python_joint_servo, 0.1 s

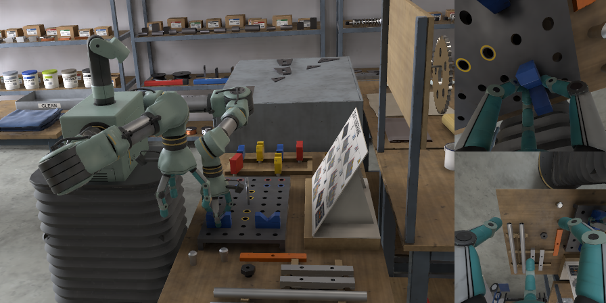R joints 140 73 -116 126 -109 124 129, 328 -361 260, 0 0 -100, 50 87 0, 104, tips 0 -60 146, 52 30 147, -52 30 147. L joints 93 3 -101 112 -123 93 -2, 362 -69 59, 4 -3 -100, 12 -99 3, 15, tips 0 27 146, 8 -7 144, -3 -8 140. Torso joints 277. Base. Camera 659 -1591 867, -15 92 -35, 99 14 -7
right.servo_j([2.452, 1.267, -2.021, 2.199, -1.898, 2.172, 2.244])
right.gripper.move(0.104)
right.move_thumb(0.000, -0.060, 0.146)
right.move_index(0.052, 0.030, 0.147)
right.move_middle(-0.052, 0.030, 0.147)
left.servo_j([1.618, 0.057, -1.770, 1.953, -2.139, 1.621, -0.027])
left.gripper.move(0.015)
left.move_thumb(0.000, 0.027, 0.146)
left.move_index(0.008, -0.007, 0.144)
left.move_middle(-0.003, -0.008, 0.140)
torso.move(0.277)
base.move(0.000, 0.000, 0.000)

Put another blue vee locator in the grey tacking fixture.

left.servo_j([1.616, 0.057, -1.772, 1.952, -2.142, 1.619, -0.027])
left.gripper.move(0.013)
left.move_middle(-0.003, -0.009, 0.140)
